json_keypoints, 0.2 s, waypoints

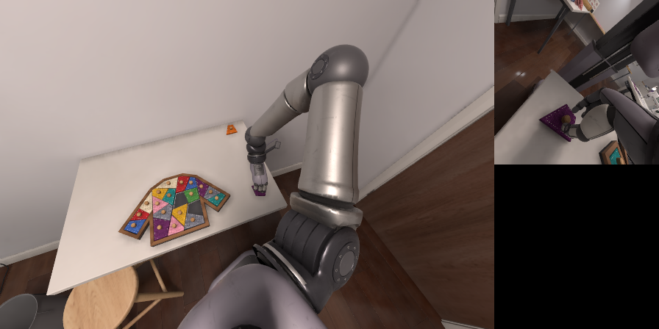R 294 -275 32, 0 0 -100, -84 53 0, 13, tips 12 22 105, 12 58 105, 5 36 62, -8 34 55. Base. Head -40 55. Camera 105 -48 602, 43 -36 -82, -64 -77 0
{"arm": {"points": [293.8, -275.0, 151.8, 307.9, -284.1, 31.9, 280.1, -266.4, 31.8], "thumb": [12.3, 21.7, 104.6], "index": [12.4, 58.1, 105.0], "middle": [5.2, 36.4, 62.1], "ring": [-8.2, 33.7, 55.3]}, "base": [0.0, 0.0, 0.000], "head": [-0.699, 0.967]}

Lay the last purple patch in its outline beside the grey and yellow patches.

{"arm": {"points": [293.9, -274.6, 141.3, 305.8, -282.0, 21.3, 282.9, -267.6, 21.2], "thumb": [12.3, 26.1, 104.6], "index": [12.4, 54.1, 105.0], "middle": [5.2, 36.4, 62.2], "ring": [-8.2, 33.7, 54.9]}, "base": [0.1, 0.0, 0.000], "head": [-0.697, 0.967]}
